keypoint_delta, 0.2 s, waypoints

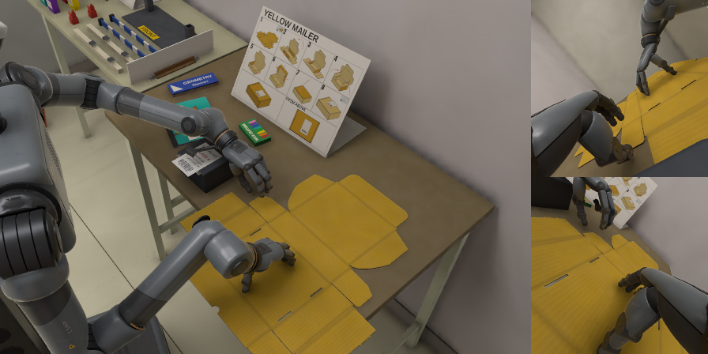R -5 997 657, 4 100 1, 67 -3 74, 96, tips 17 -13 122, 29 106 124, 6 107 124, -18 107 121. L -26 971 892, 38 86 -35, -62 52 59, 45, tips 17 -16 123, 26 -77 125, 6 -77 125, -13 -40 67. Base. Camera 1833, 0 72 69, 100 0 0

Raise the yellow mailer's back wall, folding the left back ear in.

R490509489520511520518485519t501501501i500500500m500500501r500500500 L502500500495504503502500498t500501500i500500500m500500500r500500500 B500500500
